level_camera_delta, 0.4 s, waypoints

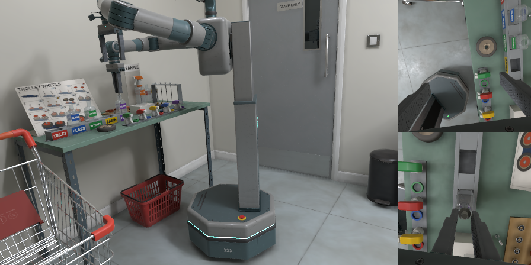R -508 200 1825, 0 100 0, -74 0 67, 24. L -430 5 1545, 0 100 0, -80 0 61, 128. Base. Camera 1222, -2 26 96, 100 8 0

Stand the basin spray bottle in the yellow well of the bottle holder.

R468455564500484500504 L500500500500500499500 B500500500
